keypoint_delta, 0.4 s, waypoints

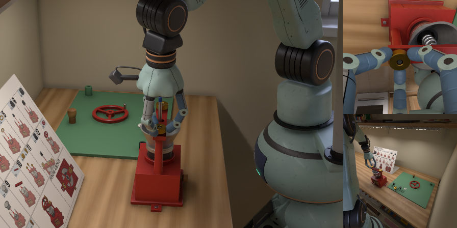R -5 493 953, 1 100 9, 49 -8 87, 24, tips 0 -20 146, 17 10 147, -18 10 146. Base. Camera 692, 2 44 90, 100 -4 0

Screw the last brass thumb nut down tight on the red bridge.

R501498493506502506491495521t500498500i502501500m498501500
